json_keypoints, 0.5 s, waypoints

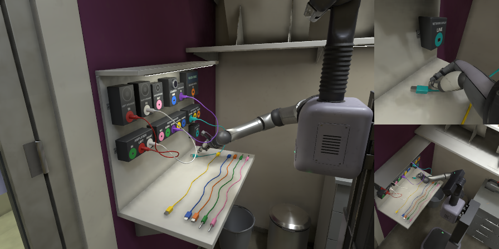R 584 -293 34, 69 16 -71, 23 -97 0, 0, tips 12 35 104, 15 45 106, 5 36 57, -8 35 51. Base. Camera 145 741 534, 42 -86 -30, -90 -43 -4
{"arm": {"points": [502.1, -312.9, 119.6, 582.0, -283.5, 34.5, 586.7, -303.0, 34.5], "thumb": [12.3, 35.4, 104.2], "index": [14.8, 44.5, 105.8], "middle": [5.4, 36.4, 56.8], "ring": [-8.3, 34.9, 50.7]}, "base": [0.0, 0.0, 0.000]}

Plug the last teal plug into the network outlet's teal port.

{"arm": {"points": [502.6, -285.4, 119.8, 582.5, -255.9, 34.7, 587.1, -275.4, 34.7], "thumb": [12.9, 39.1, 103.1], "index": [14.5, 40.8, 104.6], "middle": [5.4, 36.4, 56.7], "ring": [-8.2, 34.9, 50.6]}, "base": [0.0, -21.8, 0.000]}
